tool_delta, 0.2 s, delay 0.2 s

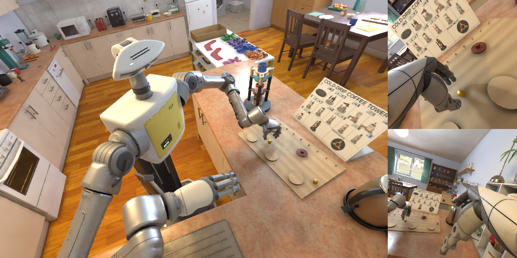R -1 511 258, 44 77 46, 85 -52 5, 104, tips 9 -10 133, 25 112 135, 7 113 135, -11 113 131. L 356 866 725, 0 100 0, -96 0 -27, 47, tips 13 -19 134, 25 -82 136, 7 -82 136, -11 -44 72. Base. Camera 927, -9 71 70, 99 13 0

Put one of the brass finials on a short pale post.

R500500500500500500500t500500500i500500500r500500500 L503501505500501500500t500500500m500500500r500500499 B500500500
